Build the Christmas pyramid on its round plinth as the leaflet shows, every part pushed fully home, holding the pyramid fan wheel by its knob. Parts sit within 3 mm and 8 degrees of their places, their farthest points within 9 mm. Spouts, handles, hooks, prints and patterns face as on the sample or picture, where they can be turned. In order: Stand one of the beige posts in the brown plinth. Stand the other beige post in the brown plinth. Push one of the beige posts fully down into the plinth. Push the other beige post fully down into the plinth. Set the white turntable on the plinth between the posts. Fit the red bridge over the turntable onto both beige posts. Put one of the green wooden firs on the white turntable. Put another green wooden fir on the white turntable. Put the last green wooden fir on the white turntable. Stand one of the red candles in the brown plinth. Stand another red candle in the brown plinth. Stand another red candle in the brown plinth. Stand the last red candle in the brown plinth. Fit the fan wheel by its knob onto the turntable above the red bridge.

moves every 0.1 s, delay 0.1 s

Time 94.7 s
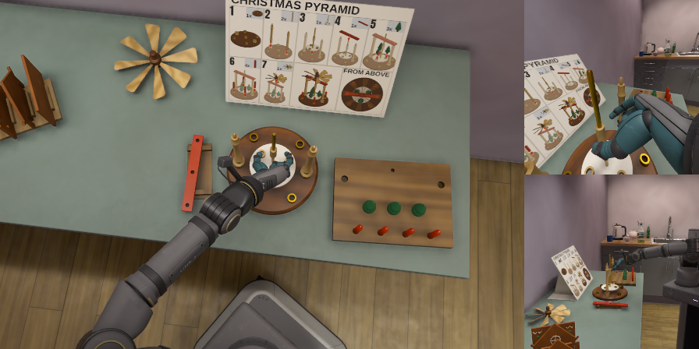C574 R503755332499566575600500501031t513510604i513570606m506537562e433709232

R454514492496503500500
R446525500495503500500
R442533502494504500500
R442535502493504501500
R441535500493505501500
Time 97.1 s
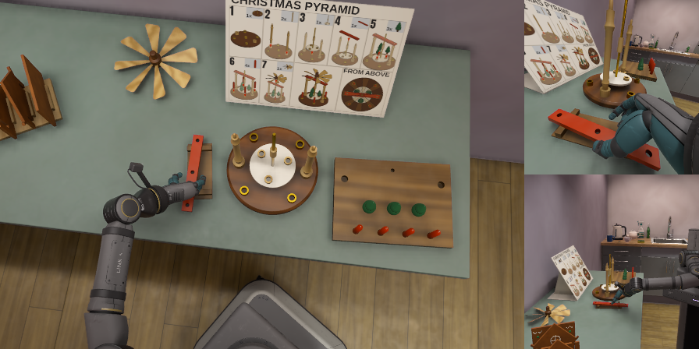C574 R454792334507579561599500488025t513515604i513566606m506537562e428746229

Rt500503500i500495500
Rt500503500i500495500
Rt500503500i500494500
Rt500503500i500494500
Rt500504500i500494500
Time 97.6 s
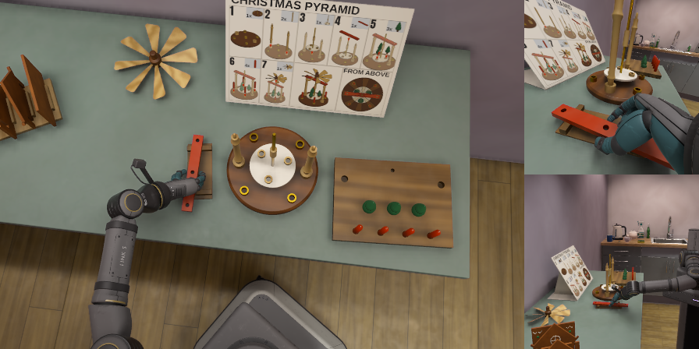C574 R454793335507579561599500488017t513518604i513559606m506537562e428747230

Ri500494500
Rt499501500
Rt499503499i500495498
Rt500508498i501492497m500500498
Rt501512497i502490496m500500497
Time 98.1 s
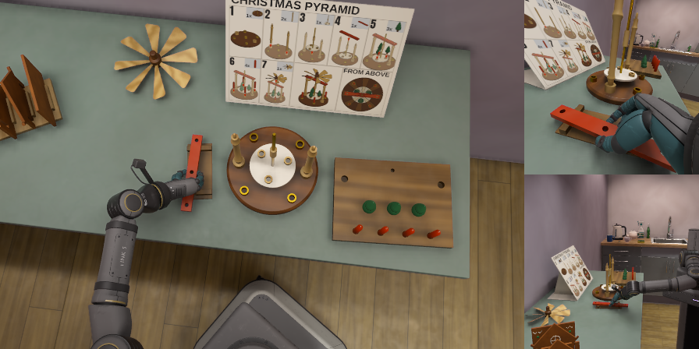C574 R454793335507579561599500488014t513519604i513554605m506537562e428747230

hold
Rm500500497
hold
R501499500t501513497i501488497m500500497
R501494500t502520494i502481493
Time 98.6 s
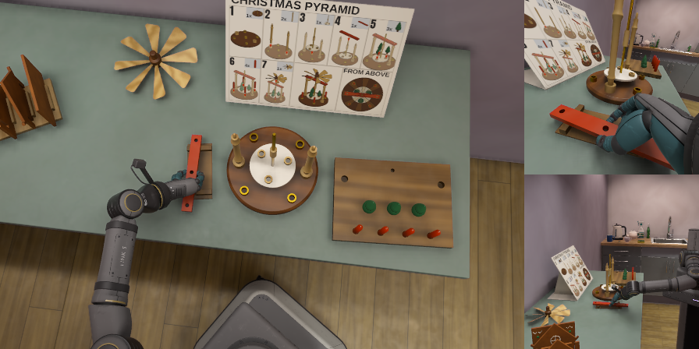C574 R454793335507579561599500488013t513521604i513554605m506537557e428747230

R501487501t502521494i502480493m500500497
R502477502500497500500
R503468504500494500500i504480492m500500498
R506458507500489500500
R508450511500484500500t502521493m500501498e497469495
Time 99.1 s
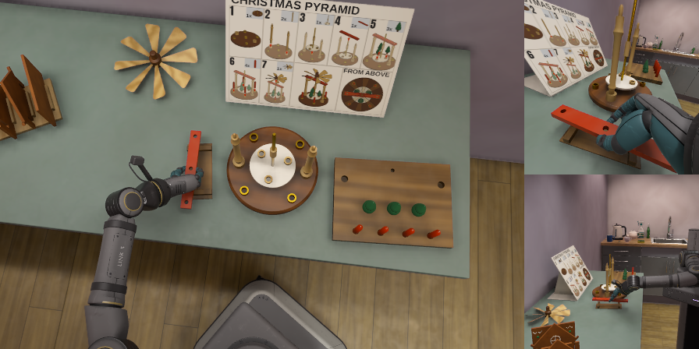C574 R455783336503579562600500494012t513521604i515554605m506537554e427741228

R510444513500480500500
R511442514500478500500
R512442515500477500500
R512444516500477500500t505521493
R513446516500477501500
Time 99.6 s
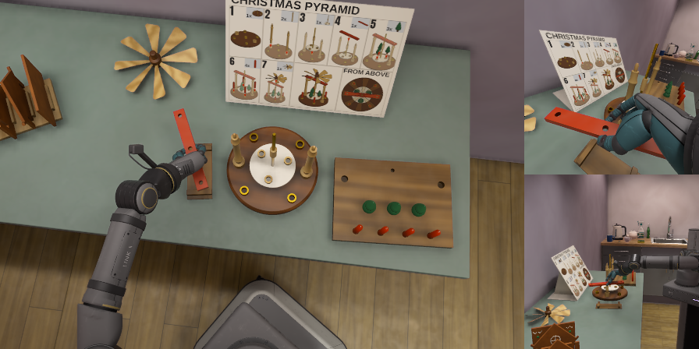C574 R458759342483579559597501526012t512522604i516554605m506538553e429720228

R514448515500477501500
R518450514500477500500e535437508
R521452514500477500500e543439509
R525455514500477500500
R529458513500477500500
